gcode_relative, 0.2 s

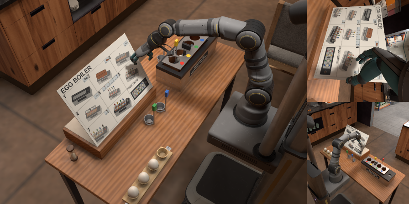R 557 107 268, 23 -25 -94, 64 76 -5, 54, tips 12 6 105, 18 72 105, 4 73 105. Base. Camera -34 925 1180, 35 -54 -77, -84 -54 -1

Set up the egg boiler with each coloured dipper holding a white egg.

G91 G1 X-9.6 Y46.8 Z-10.8 A0.0 B-0.3 C6.7 S53.7
